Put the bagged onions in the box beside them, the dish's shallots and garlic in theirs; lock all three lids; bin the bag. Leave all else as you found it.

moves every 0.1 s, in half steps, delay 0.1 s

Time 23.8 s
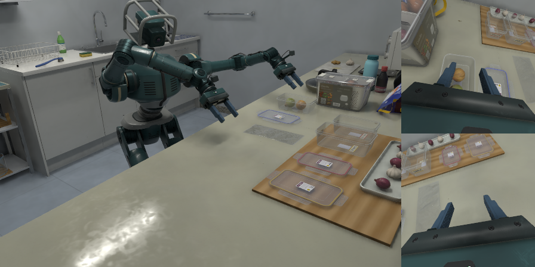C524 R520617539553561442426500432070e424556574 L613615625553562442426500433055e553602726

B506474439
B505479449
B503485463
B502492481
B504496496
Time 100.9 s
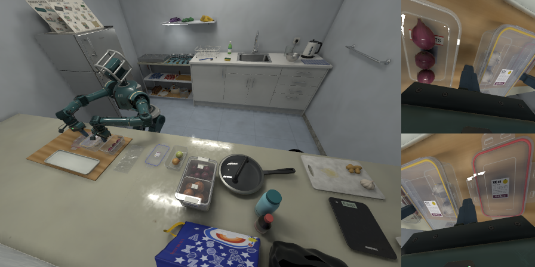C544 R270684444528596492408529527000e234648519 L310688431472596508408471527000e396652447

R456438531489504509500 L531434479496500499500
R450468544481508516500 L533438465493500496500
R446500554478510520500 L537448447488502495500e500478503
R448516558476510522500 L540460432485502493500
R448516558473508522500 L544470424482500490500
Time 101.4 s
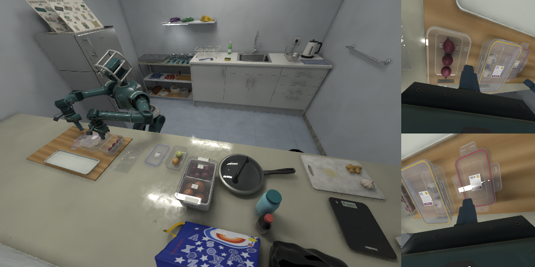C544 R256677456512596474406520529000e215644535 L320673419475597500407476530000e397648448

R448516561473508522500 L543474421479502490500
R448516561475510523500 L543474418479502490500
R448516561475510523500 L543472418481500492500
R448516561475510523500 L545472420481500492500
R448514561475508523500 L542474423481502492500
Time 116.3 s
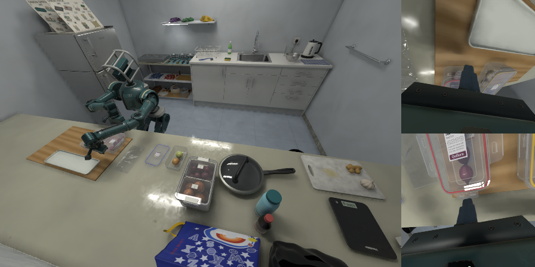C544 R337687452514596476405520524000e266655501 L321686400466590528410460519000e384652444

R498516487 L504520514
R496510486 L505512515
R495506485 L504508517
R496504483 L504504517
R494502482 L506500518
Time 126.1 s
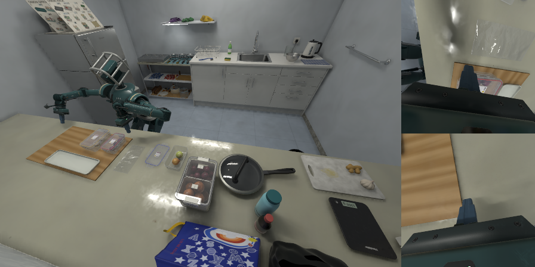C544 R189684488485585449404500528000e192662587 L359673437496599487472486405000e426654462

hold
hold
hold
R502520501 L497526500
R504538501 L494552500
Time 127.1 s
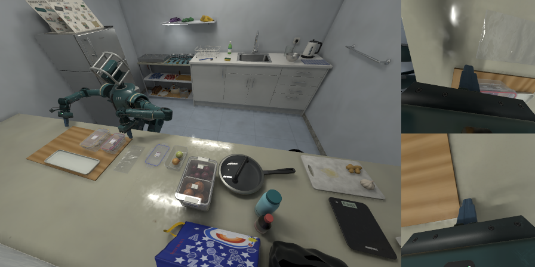C544 R190696489485585449404500529000e193665590 L357692438496599486471486405000e429656466

R508518499 L493542502
R508514499 L492534504
R510510498 L490524502500498500500
R511508496 L487514502
R517508496 L483506504
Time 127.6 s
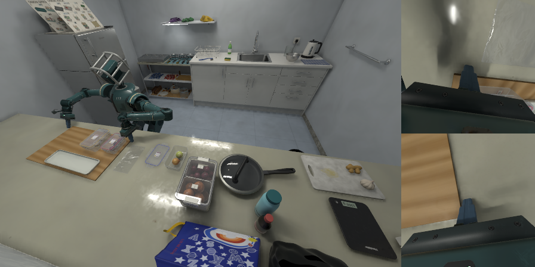C544 R191698488484584449405499530000e193665590 L354700438496599486472486405000e428657465

R521508494 L482502506
R519508493 L483500504
hold
R512508495
hold
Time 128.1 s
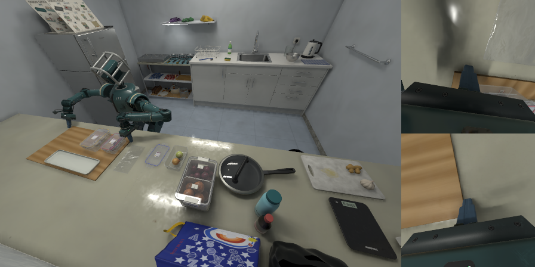C544 R193698488483585449405499530000e193665589 L353700439498599486472486405000e427657463

L486500504
hold
hold
R510506485 L484500494500502506500
R508504472497498497500 L480500483
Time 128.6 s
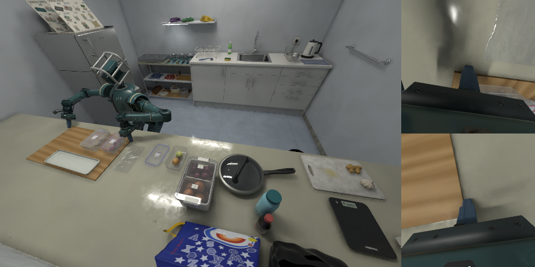C544 R193698488483585450405498530000e192666589 L353700439498599486472486405000e426657463

R504502459494496498500 L476500466496502507500
R504502449493496499500 L477500456494502508500
R503502437490498499500 L474498447492502506500
R500502426488498498500 L472498437492502506500
R498502419488496498500 L470498430491500508500
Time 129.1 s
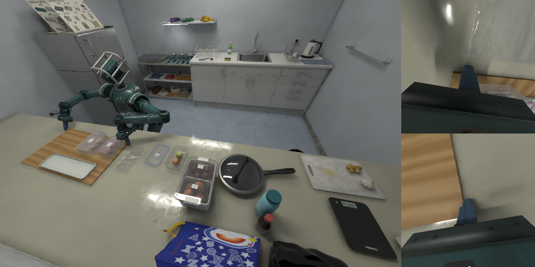C544 R189698476481582446405498531000e191669579 L350701427497598481472481406000e423657458

R497504416487496500500 L471498426488500508500
R499504415487496500500 L470496424488502508500
R499504415487496500500e502510442 L470496424488502508500
R497504414487498500500 L470496424488502508500e475496476
R496504415487498500500 L468496426489502509500e474496475
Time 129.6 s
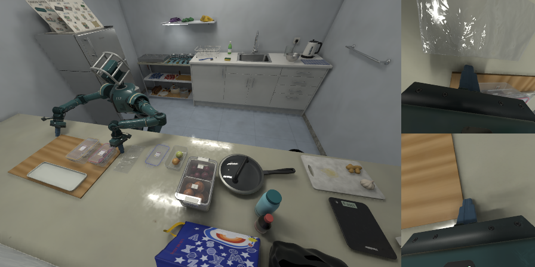C544 R185698459479576439405499530000e191672567 L346700409494596472473472408000e418658453

R497504414489496501500 L468496426489502509500e472498474
R499504415489496501500 L468496426489502507500e472502474
R499504415486496501500 L470496424489502507500e471502475
R499506415486498501500 L470496424488502508500e471502475
R497506414489498501500 L470496424488502508500e470502477
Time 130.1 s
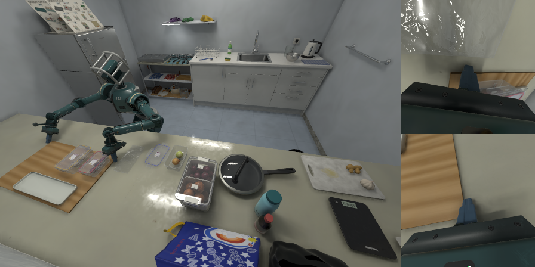C544 R180697437477569431405499531000e195674549 L340700388491592463474461411000e410658446

R497506414489496501500 L470496424488502508500e467500477
R497506414489496501500 L467496425488502508500
R499506415489496501500 L470496424489502507500
R504506415489498501500 L475496424489502507500
R513506414489498501500 L484496423486502507500
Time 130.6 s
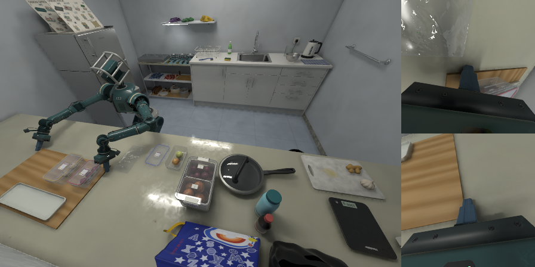C544 R176697420476563426405499530000e200674536 L336700370488589455475454415000e403658441

R530506415489496501500 L500498426488504508500
R547506420492496501500 L517498433489504507500
R568506429 L538498446492502504500
R583506442 L553500456493500505500
R594506454 L563500467493502505500
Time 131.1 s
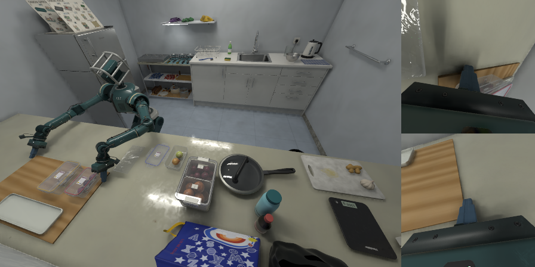C544 R184697402474558423405498531000e212672518 L344700352485583447476445420000e399659440

R598506462 L568498476493502505500
R601506468 L569498480493502505500
R598506471 L570500483493502505500
R600506472 L570500483493500502500
R601506471 L572500483493500502500
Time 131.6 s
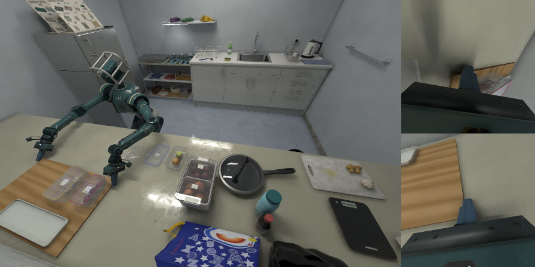C544 R201697397474557422405498531000e216673515 L361699347483580442477440423000e406660444

R601506471501496496500 L571500481495502503500
R603506472 L571500481495502503500
R600506472 L571500481495500503500e520492514
R601506473 L571498484495500503500
R601506473 L572498483495502503500
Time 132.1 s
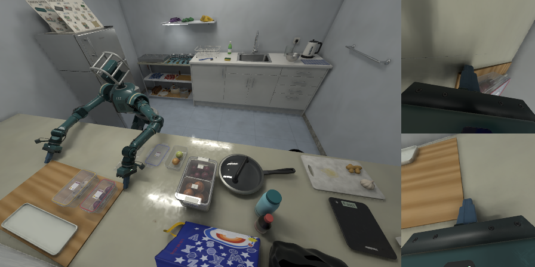C544 R223697391473558423405498532000e225674507 L383699342482576437478435427000e413660449

R600506475 L570500483495502503500
R597506475 L567500483495502503500
R592506476 L561500484495500503500
R585506478e542488478 L554500486495500503500
R576506481e535482480 L546500486495502503500
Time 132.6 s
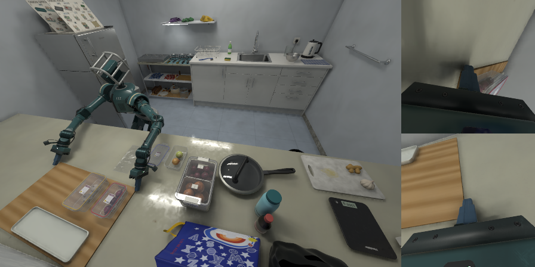C544 R240697387473558423405498532000e236672501 L401699338481572434480431431000e414661449

R567506483e531486485 L536500489496502502500
R557506485e527490486 L525502492
R543506489 L512502495499500502500
R535506493
hold
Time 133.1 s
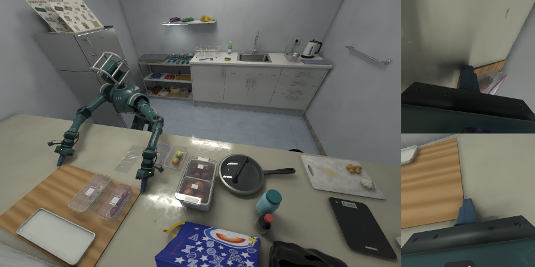C544 R246697385473558423405498532000e239669499 L407699336480571432480429432000e413661448

hold
hold
hold
hold
R521498497 L515490495
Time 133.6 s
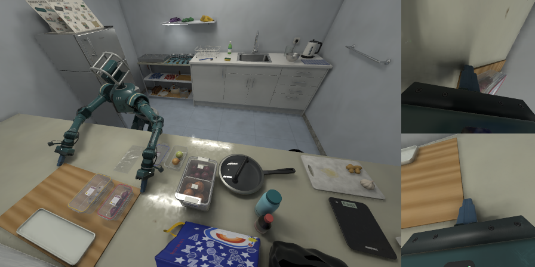C544 R246697385473558423405498532000e239669499 L407699336480571432480429432000e413661448

R511490499 L529474491
R503476500 L528442492
R499458502500496497500 L511412499500502500500
R496442502 L497402510501508496500
R493442505 L488412521502514488500
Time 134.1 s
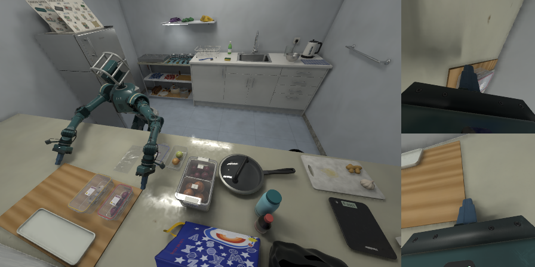C544 R246690385476559423404500529000e237666499 L411682336479571433477430433000e409655445

R500444513 L474438533501522483500
R506448524501500498500 L465462544503526481500
R512458532503500500500 L460476547504530480500e529492525
R516470540503500500500 L458478546503532479500
R521488549504500498500 L460478547503532479500
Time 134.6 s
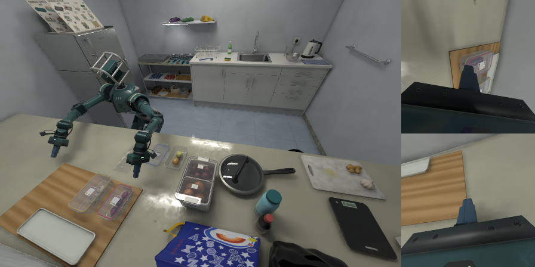C544 R248678391476560423404500529000e233661501 L403671345477576440453437439000e414653449

R526504556505498497500 L460478547504530480500
R528512560507498498500 L460476547504530480500
R529512561506500500500 L460476547504530480500
R529512561506500500500 L461476549504530480500
R529512561507500498500 L460478547504532477500
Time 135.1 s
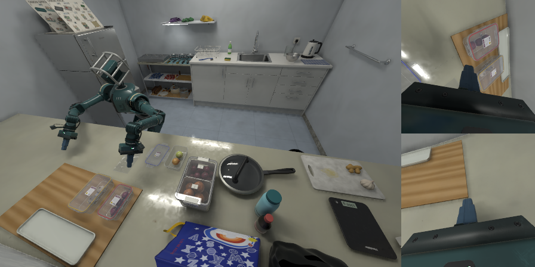C544 R255679408478564426404500528000e223663507 L391664359477583450424452456000e417652453

R529512561507500498500 L460476547504532477500
R529512561505500497500 L460476547504530480500
R528512560505500497500 L463476547504530480500
R528512560507498498500 L461476546504532480500
R530512560506498500500 L460478547504532480500
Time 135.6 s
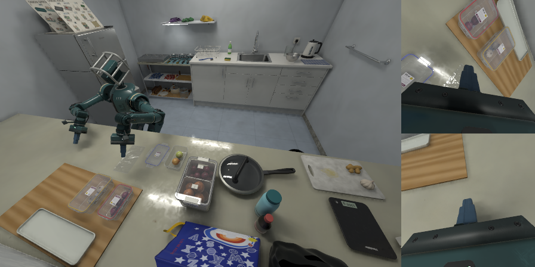C544 R263682425480568429404500528000e219665510 L380657372481589459407470480000e416650452

R529510561506500500500 L460478547504530480500
R529510561507500498500 L463476547503530479500
R529510559 L463476547504530477500e485480490
R526510553504500498500 L463476547505530478500
R521510549506500500500 L465476544504530480500
